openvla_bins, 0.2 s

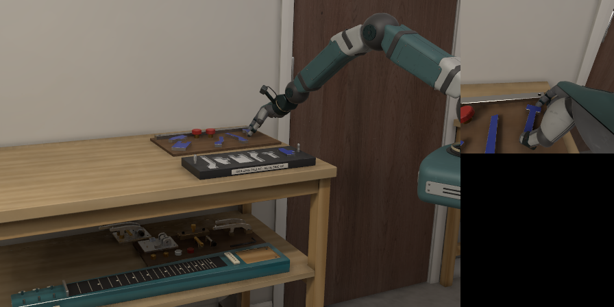R 68 -78 1936, -64 74 22, 2 -26 96, 39, tips 15 10 124, 15 83 126, 6 44 70. Base. Camera 454, 1 -97 -26

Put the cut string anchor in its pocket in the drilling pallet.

128 128 128 128 129 128 97 128 128 128 128 128 128 128 128 128 128 128 128
